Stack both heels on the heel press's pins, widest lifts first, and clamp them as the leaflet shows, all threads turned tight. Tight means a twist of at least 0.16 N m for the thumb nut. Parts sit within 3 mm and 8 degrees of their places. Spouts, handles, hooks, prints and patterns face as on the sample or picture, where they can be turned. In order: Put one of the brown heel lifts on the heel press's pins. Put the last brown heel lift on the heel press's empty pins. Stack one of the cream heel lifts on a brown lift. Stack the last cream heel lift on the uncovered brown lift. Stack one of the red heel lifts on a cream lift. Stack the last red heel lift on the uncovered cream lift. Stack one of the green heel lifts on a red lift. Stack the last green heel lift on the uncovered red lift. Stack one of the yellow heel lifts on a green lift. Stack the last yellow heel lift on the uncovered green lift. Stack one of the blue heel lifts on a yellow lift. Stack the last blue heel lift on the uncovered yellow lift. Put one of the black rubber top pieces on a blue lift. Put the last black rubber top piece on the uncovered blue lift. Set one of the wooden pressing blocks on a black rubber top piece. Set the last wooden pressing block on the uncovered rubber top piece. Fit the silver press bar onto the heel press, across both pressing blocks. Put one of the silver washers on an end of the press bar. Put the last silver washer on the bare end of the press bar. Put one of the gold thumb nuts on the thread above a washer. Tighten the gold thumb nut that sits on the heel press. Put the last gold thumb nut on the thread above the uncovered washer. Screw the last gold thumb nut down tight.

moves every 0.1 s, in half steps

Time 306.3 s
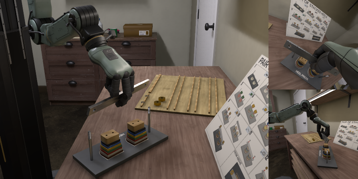C521 R491578428499600502572503430000t519552647i530562649m508562647r486552567e414537509

R517496544499484502500
R521498552499482502500
R524500561499478502500
R524502566499476502500
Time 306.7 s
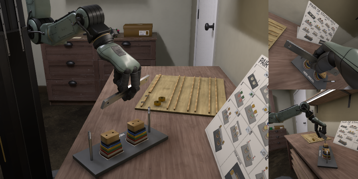C521 R496579440497600500582503442000t519552647i530562649m508562647r486552567e411537513

R527504569500476503500
R529508573502474501500
R529510576500474500500
R529510576499474502500
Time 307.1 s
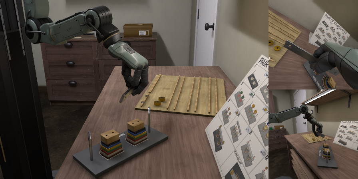C521 R502581456495600499591504459000t519552647i530562649m508562647r486552567e408537515

R531510574500472503500
R531512577502472501500
R531512577502474501500
R531514577500472503500t501516494
